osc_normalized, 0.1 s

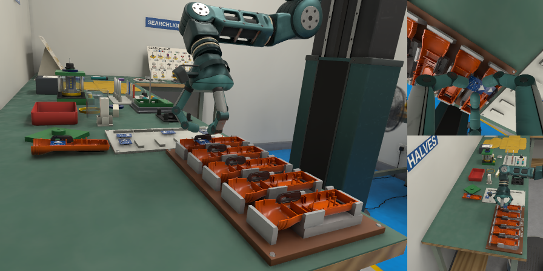R 320 90 66, -2 8 -100, 10 -99 -8, 29, tips 0 -22 134, 20 12 136, -20 11 137. Base. Camera 537 634 225, -35 -90 -27, -94 34 8

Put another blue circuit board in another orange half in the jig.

[-0.027, 0.056, -0.008, 0.005, -0.003, -0.006, 0.81, 0.000, 0.000, 0.000, 0.000, 0.000, 0.000, 0.000, 0.000, 0.000, 0.000, 0.000, 0.000]
